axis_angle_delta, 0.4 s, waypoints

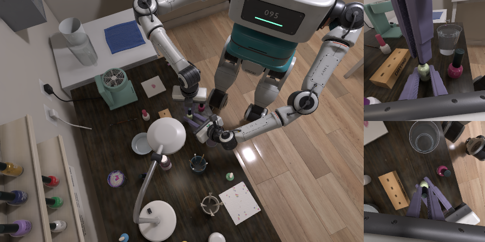R 462 -161 88, 0 0 -100, -36 93 0, 15. L 461 -165 21, -30 -81 -50, -94 34 0, 27. Base. Camera 859 44 994, -34 -22 -91, -46 89 -4

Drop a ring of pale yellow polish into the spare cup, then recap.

right position: 0.0 0.0 0.8; rotation: -0.21 0.00 -0.98 0.1; gripper: 0.9
left position: 0.0 0.0 0.0; gripper: 1.8
base: 0.0 0.0 0.0
